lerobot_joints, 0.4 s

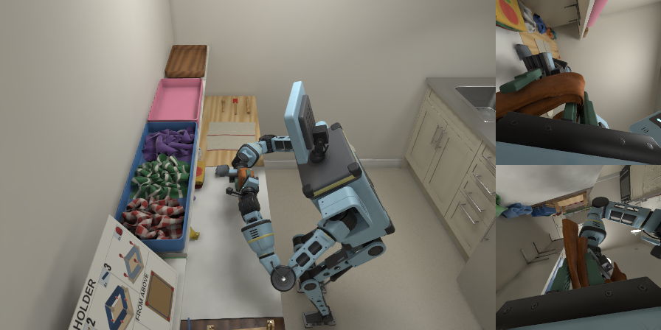R joints 88 43 -58 114 133 -32 121, 472 -4 220, 1 100 0, -100 1 2, 26. L joints 87 34 -44 120 108 -39 36, 442 -23 297, -1 -100 0, -42 1 91, 8. Torso joints 317. Base. Camera 518 1239 1348, -5 -78 -62, -100 5 2
{"right_j1.pos": 87.6, "right_j2.pos": 43.1, "right_j3.pos": -58.2, "right_j4.pos": 114.1, "right_j5.pos": 133.3, "right_j6.pos": -31.7, "right_j7.pos": 120.6, "right_grip.pos": 24, "left_j1.pos": 86.5, "left_j2.pos": 33.7, "left_j3.pos": -44.1, "left_j4.pos": 120.2, "left_j5.pos": 108.3, "left_j6.pos": -38.9, "left_j7.pos": 36.2, "left_grip.pos": 7, "t1.pos": 316.8, "forward.pos": 0.0, "left.pos": 0.0, "turn_left.pos": 0.0}

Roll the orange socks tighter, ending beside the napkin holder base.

{"right_j1.pos": 87.6, "right_j2.pos": 43.1, "right_j3.pos": -58.3, "right_j4.pos": 114.1, "right_j5.pos": 133.3, "right_j6.pos": -31.7, "right_j7.pos": 120.6, "right_grip.pos": 18, "left_j1.pos": 86.6, "left_j2.pos": 33.7, "left_j3.pos": -44.2, "left_j4.pos": 120.2, "left_j5.pos": 108.3, "left_j6.pos": -38.9, "left_j7.pos": 36.2, "left_grip.pos": 7, "t1.pos": 316.8, "forward.pos": -0.1, "left.pos": 0.1, "turn_left.pos": 0.0}
